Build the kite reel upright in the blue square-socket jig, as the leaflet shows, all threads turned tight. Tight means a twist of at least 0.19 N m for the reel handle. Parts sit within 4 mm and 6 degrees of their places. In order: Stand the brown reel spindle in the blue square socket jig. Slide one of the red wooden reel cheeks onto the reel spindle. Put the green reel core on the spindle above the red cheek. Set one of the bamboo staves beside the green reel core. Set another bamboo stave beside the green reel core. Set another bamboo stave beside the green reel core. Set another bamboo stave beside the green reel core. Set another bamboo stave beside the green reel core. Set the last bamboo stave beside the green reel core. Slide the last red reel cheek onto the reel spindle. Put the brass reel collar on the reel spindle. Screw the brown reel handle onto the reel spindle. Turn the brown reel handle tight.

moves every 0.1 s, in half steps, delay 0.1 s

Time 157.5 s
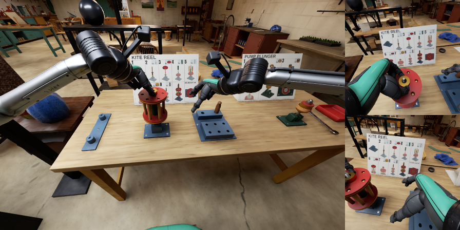C543 R519571345447585504508500600096t515489623i523602625m506601626r490541566l479540560e612523269 L478560346548586515532499405016t515475624i515432626m506455564r490457557l478459552e395549273 E495532

Rm500503500
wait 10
R508486498502494498500t499509502i501497501m500496500 Lt501495499i501505499
R516472495504488494500t499515502i501491501m500491500 Lt500499500i500501500
R528454493504480490500t500516501i500490500m500489500 Lt500501500i500499500
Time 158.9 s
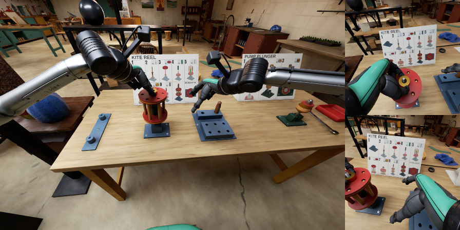C543 R520569345448585504506499600094t515493624i524601626m506604626r490541566l479540560e613523267 L478560346548586515532499405016t515475624i515432626m506455564r490457557l478459552e395549273 E495532

R536442488505476488500t500511500m500489500 Lt500502500i500498500
R544428488507470486500t500509500i500497498m500488500 L498498500t500502500i500498500
R548422488507466484500t500512500i500494499m500488500 L498496498t500502500i500497500
R548426490507462484500t500512500i500489500m500488500 L492488496t500506500i500492500m500501502r500500502l500500502
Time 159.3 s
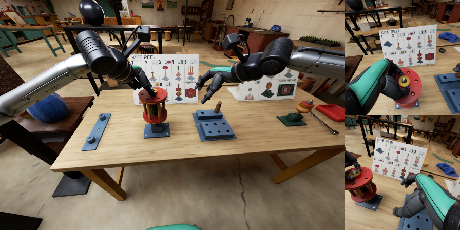C543 R528557343456590499488495599066t515509625i524591626m506588626r490541566l479540560e616522261 L478560346548586515531499405020t515477624i515430626m506455564r490457557l478459552e394549273 E495532

R548438494507462484500t500509500i500489500m500488500 L484478495t500507500i500492500m500501505r500502504l501502503
R548456504507464484500t500502500i500489500m500495500 L470470493i500495499m500500506r500500504l501502503
R547472512507464482500t500502500i500495500m500495500e496492504 L457470488m500500506r500502505l500500502
R547492520507464482500i500495500e492488510 L437468483m500500505r500501504l500500502
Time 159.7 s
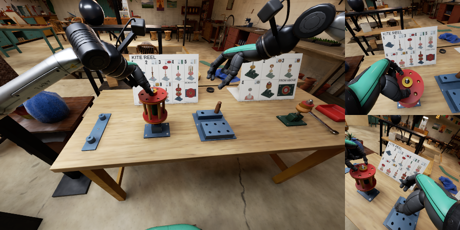C543 R537547343465594495465492593044t515519625i524578626m506576626r490541566l479540560e617522260 L475556345548586515532499405029t515483624i515422626m506456569r490458561l478461555e393548271 E495532

R545508530509464482500t500503499i500498499m500497499r500500499e491494516 L423470477498496498500t500496500i500503500m500500504r500502504l501500504
R546530540509464482500t500501500i500498500m500499500r500499500 L423480477494490490500t500494500i500505500m500500502l501501504
R544550548509464482500i500499500 L435498479487482481500
R545566558509464484500 L453510484485478475500t500496500i500504500
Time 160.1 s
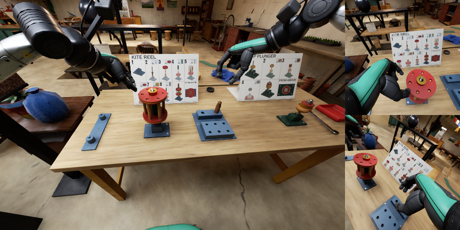C543 R547549350480598493439493579038t515521624i523574625m506573625r490540566l479539560e614521265 L460550340551584516536496407024t515480624i515425625m506456574r490460566l479461559e382546260 E495532

R543580564507466484500 L469518487485476475500t500499500i500501500
R541586566507468484500 L477522489483476475500t500495499i500505499m500500499r500499499l500500499
R539586564509468484500 L477524489483476475500t500499500i500501500m500500501r500499500l500499500
R537586560509470484500e460520552 L475524487483476475500t500497500i500502500m500501500l500499500
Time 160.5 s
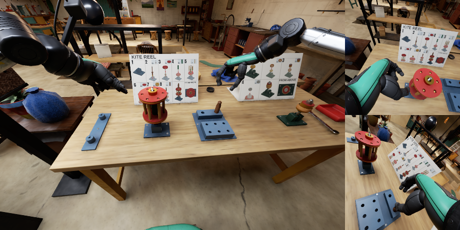C543 R556565363492600495422497562038t515520625i523573625m506574626r490540566l479539560e607525275 L454553337564575518549478415018t515476624i515429625m506456574r490460565l479461559e378547252 E495532

R532588553507474486500e458520550 L475524487483474475500t501492499i501507499m500500498r500500498l500500498
R524584537506482490500 L477522487485476475500t500499500i500500501m499500500r500501500l500501500
R513582519 L477524487485476475500t499503501i499499501m500500501r500500501
R504570506 L479522487485476475500t499505501
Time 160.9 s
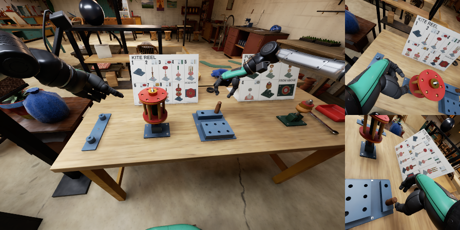C543 R561583373500600498413501549038t515520625i523573625m506574626r490540566l479539560e600531283 L450558335573565522557461428013t516472624i516431625m506457573r490460565l478461559e375548245 E495532

R502560500502500498500 L477522487483476475500
R502552500 L477522487483476475500
R500548500 L477524487483476475500
R500542500 L479524487485476475500
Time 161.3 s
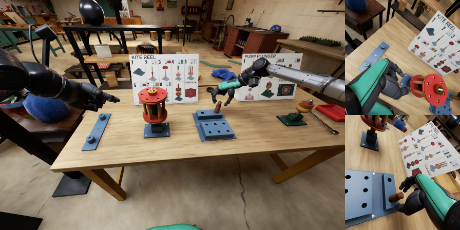C543 R562594373501600499412501548038t515520625i523573625m506574626r490540566l479539560e600535284 L446562333579555528559445441018t515476625i515430626m506457574r490460566l478461559e373547240 E495532

R500536500 L479524487485476475500
R500520500 L477522485485476475500
L477522485483476475500
L479522485483476475500
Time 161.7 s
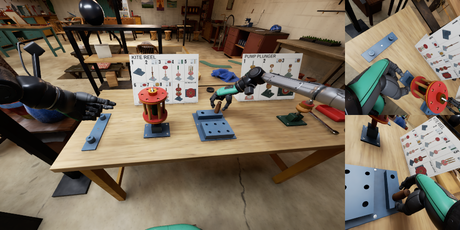C543 R562601373501600499412501548038t515520625i523573625m506574626r490540566l479539560e599538284 L442566330582543537556429457018t515476625i515430626m506457574r490460566l478461559e370544231 E495532

R500500498 L479524487483474475500
L479524487485474475500
L479524487485476475500
L481522485485476475500
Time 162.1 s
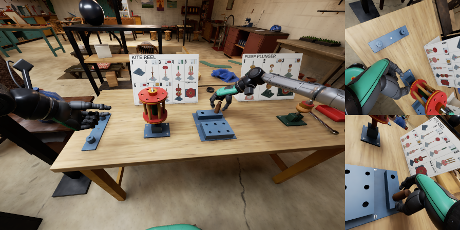C543 R562601373501600499412501548038t515520625i523573625m506574626r490540566l479539560e600538284 L437571327581531550547415477018t515476625i515430626m506457574r490460566l478461559e369539223 E495532

L481522485483476475500
L481522485483476475500
L479522487485476475500
L479522487485476475500
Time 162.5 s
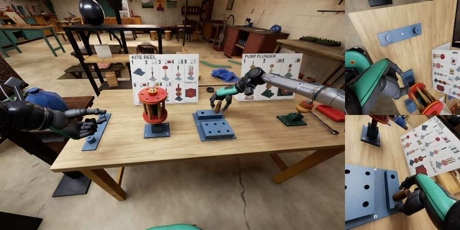C543 R562601373501600499412501548038t515520625i523573625m506574626r490540566l479539560e600538284 L434576325576522561532406494018t515476625i515430626m506457574r490460566l478461559e369534217 E495532

L481522487485476475500
L485520489487480479500
L488516491489484482500
L490510492491488486500
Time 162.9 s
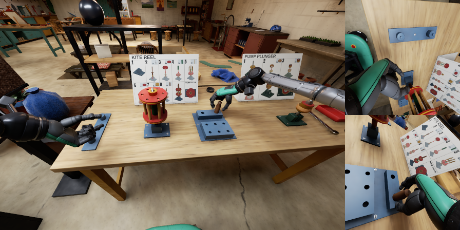C543 R562601373501600499412501548038t515520625i523573625m506574626r490540566l479539560e600538284 L430580323569516570516402506018t515476625i515430626m506457574r490460566l478461559e369531213 E495532

L492508494494490490500
hold
hold
hold
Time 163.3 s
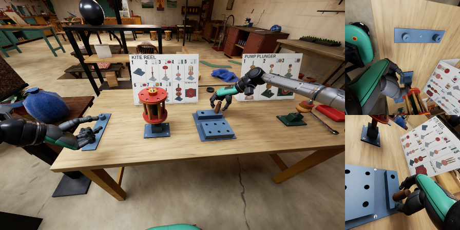C543 R562601373501600499412501548038t515520625i523573625m506574626r490540566l479539560e600538284 L428581322566514574510401510018t515476625i515430626m506457574r490460566l478461559e369530212 E495532

hold
R500498500500498502500t500504500i500497500m500497500
Rt500509500i500492500m500491500
Rt500503500i500497500m500497500r500501500
Rt501513497i500494499m500494498r500501498l500500499
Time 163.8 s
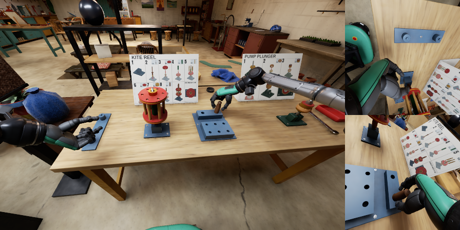C543 R562601373500600499412501548027t515526625i524568625m506568626r490540566l479539560e599538284 L428581322566514574510401510018t515476625i515430626m506457574r490460566l478461559e369530212 E495532

Rt500502500i500498500m500497500r500501500l500499500
Rt500503500i500496500m500495500
Rt500504499m500498499
Rt502523492i499490497m500492496r500500498l501501498
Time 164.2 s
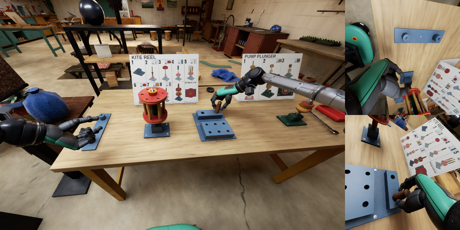C543 R561601373500600499412501548020t515530624i524565625m506564625r490541566l478539560e599538284 L428581322566514574510401510018t515476625i515430626m506457574r490460566l478461559e369530212 E495532

Rt504537482i498483493m499485492r500500497l501500497
Rt505537481i497481492m499483492r500500497l501500497
Rt505536482i497479492m499482492r500500497l501500497
Rm500481492r500500497
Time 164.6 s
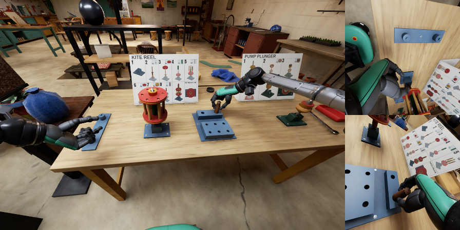C543 R561601373500600499412501548015t515534623i524566625m505564624r490541563l479539557e599538284 L428581322566514574510401510018t515476625i515430626m506457574r490460566l478461559e369530212 E495532

Rt505534483m501482492r500500497l500500498
Rt504531485i496481493m501486493r500500497l500500498
Rt503526489i496484495m501488495l500500498
Rt502518494i496488497m501492497r500501497l500501498
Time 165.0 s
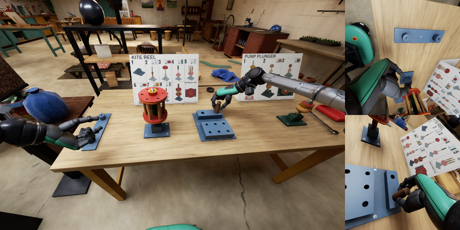C543 R562601373500600499412501548015t516534623i526565625m505563624r490540559l479539553e599538284 L428581322566514574510401510018t515476625i515430626m506457574r490460566l478461559e369530212 E495532

R500490500t501513496i496490497m501495498l500501498
R500476500t501512496i497490497r500501498
R500462500t501511496i498491497m501496498r500501499l500501499e502478498
R500456498
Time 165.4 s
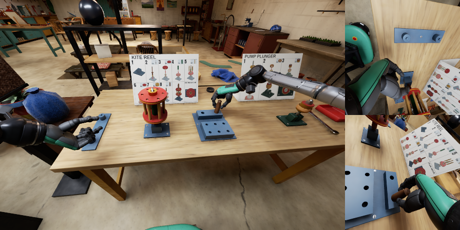C543 R562597373500600499412501547016t516532623i525565625m506563625r490542557l478541551e600536284 L428581322566514574510401510018t515476625i515430626m506457574r490460566l478461559e369530212 E495532

R500448498t501515495i498490497m500495498r499501499l500501499
R500440498t502520493i497488496m500492497r499501499
R486432497500494500500t502522492i497487496m500491497
R464426490500486500500m500491496
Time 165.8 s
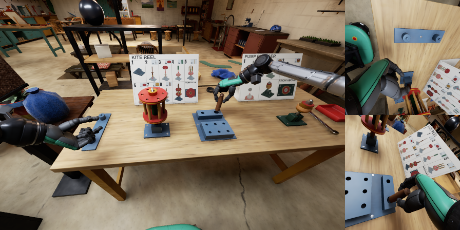C543 R561586373500600499412501547016t516533623i524565625m506563625r490543556l478542550e600532283 L428581322566514574510401510018t515476625i515430626m506457574r490460566l478461559e369530212 E495532

R439426483500478500500e486468509
R423430479500472498500t502521492m500491496
R413434476500468498500t502520493m500492497
R411436476500466500500
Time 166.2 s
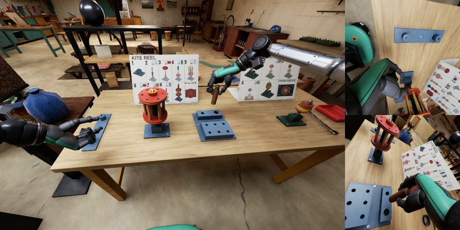C542 R547572369501600500405501530016t516533623i524565625m505563625r489543556l478542550e597526286 L428581322566514574510401510018t515476625i515430626m506457574r490460566l478461559e369530213 E495532

R411436476500466500500t502519493i497488496
R411436474498466500500t502518494e457472524
R411436474498466500500t502517494m501493497e451470524
R411436474500466500500e447470524
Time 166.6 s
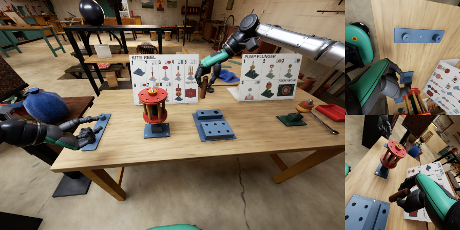C543 R529559363502600500400502507016t516533623i524565625m505563625r489543556l478542550e588521290 L428581322566514574510401510018t515476625i515430626m506457574r490460566l478461559e369530212 E495532

R411436474500466500500e441472525
R411438474500466500500e435474523
R411438474498466500500e425476523
R411436476498466500500e415476522
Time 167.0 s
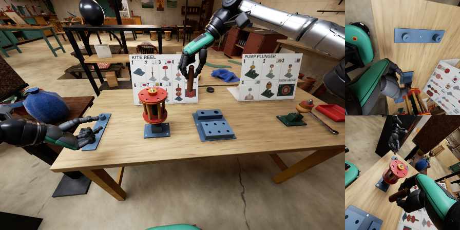C543 R512546357502600500402502483016t516533623i524566625m506563625r489543556l478542550e575515295 L428581322566514574510401510018t515476625i515430626m506457574r490460566l478461559e369530213 E495532

R413438474500466500500e409474518
R411436474500466500500e396474511
R411448474500472500500e396476505
R409464474500480500500e406484500
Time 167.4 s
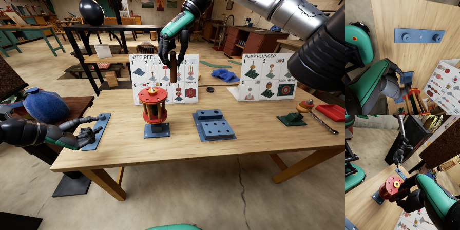C543 R496535352502600500407502463016t516533623i524566625m506563625r489543556l478542550e560512296 L428581322566514574510401510018t515476625i515430626m506457574r490460566l478461559e369530213 E495532

R419490476500488500500
R431506481
R455520488
R478528493
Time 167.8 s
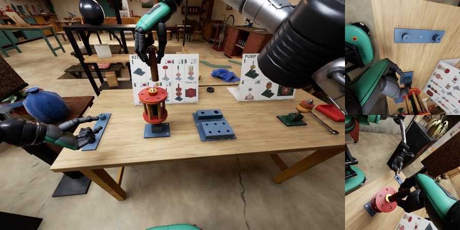C543 R480534346502600500410502456016t516533623i524566625m506563625r489543556l478542550e545510296 L428581322566514574510401510018t515476625i515430626m506457574r490460566l478461559e370530212 E495532

R494524498t500519493i498487496
Rt500517494i498488496
hold
hold
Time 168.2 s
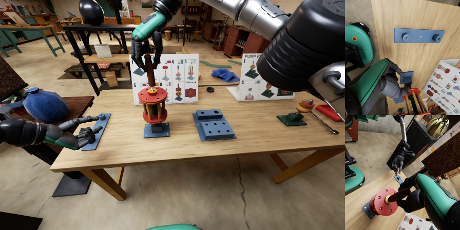C543 R479537346502600500410502456016t516533623i524565625m506563625r489543556l478542550e546512297 L428581322566514574510401510018t515476625i515430626m506457574r490460566l478461559e369530212 E495532

R500502500500500502500
R502506500498500504500
R504508502496500506500
R504508502
R502512500
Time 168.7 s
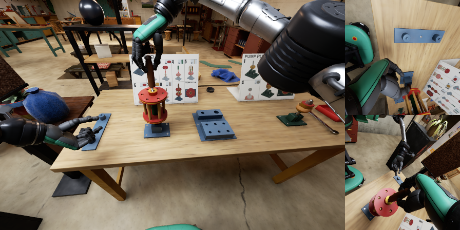C543 R479539346499600499410498456016t516533623i524565625m506563625r489543556l478542550e548513297 L428581322566514574510401510018t515476625i515430626m506457574r490460566l478461559e369530212 E495532

R500512498
R498510496502500498500
R498506496
R498506496502500496500
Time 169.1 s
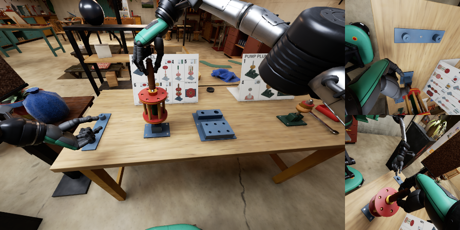C543 R479541346499600499410499456016t516533623i524565625m506563625r489543556l478542550e550514298 L428581322566514574510401510018t515476625i515430626m506457574r490460566l478461559e369530212 E495532

R500504498502506496500
R500502498502534496500e550484492 Le500502500
R502500498502570498500
R502498498500598500500t503520493i498488497m500492497e601456468 L502498498
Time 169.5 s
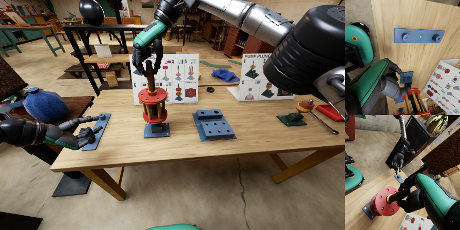C543 R479542346502600500405502470016t515533624i524565625m506563624r489543556l478542550e558511297 L429581322566514574510401510018t515476625i515430626m506457574r490460566l478461559e370530212 E495532

R502498498500612502500t503524491i497486496m500490496
R500498496500616502500t504527489i497484495m500488495e556422446
R496498496502616502500
R494498496502616500500t504525490i497485495m500489495
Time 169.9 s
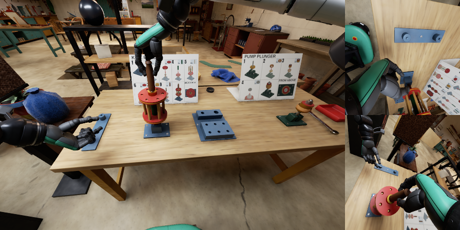C543 R479542345502600500406502535016t515533624i524565625m506563625r489543556l478542550e569502290 L428581322566514574510401510018t515476625i515430626m506457574r490460566l478461559e369530212 E495532

R494498496502616500500t504523491i497486496m500490496e441402437
R498498496502616500500t504522491e426428455
R498498498502618500500t504521492i498487496m500491496e423472487
R498500500500622500500t503520493e421510519
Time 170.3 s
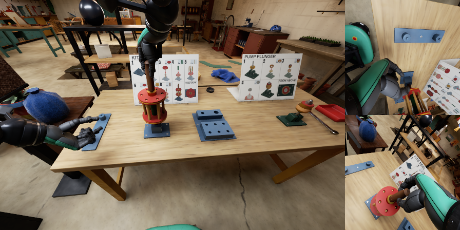C542 R479543345501600500469501595016t515533624i524565626m506563625r489543556l478542550e559484279 L429581322566514574510401510018t515476625i515430626m506457574r490460566l478461559e370530213 E495532

R498500502500622500500t503519493i497488496m500492497e407526528
R498500502500622498500i497488496
R496500500500620498500t503518493e387552531
R496500498500612498500e398578541
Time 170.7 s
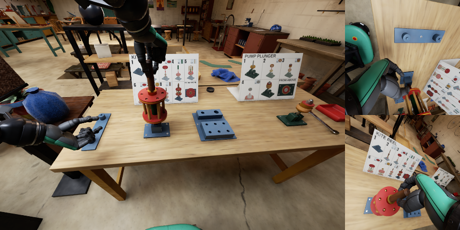C543 R479542345500600500541500591016t515533624i524565625m506563624r489543556l478542550e544487282 L428581321566514574510401510018t515476625i515430626m506457574r490460566l478461559e369530212 E495532

R500502498498600498500t503519493e411590536
R502504498498568498500
R502502496t504521492m500492496
R502502496500508500500t504522492i498487496
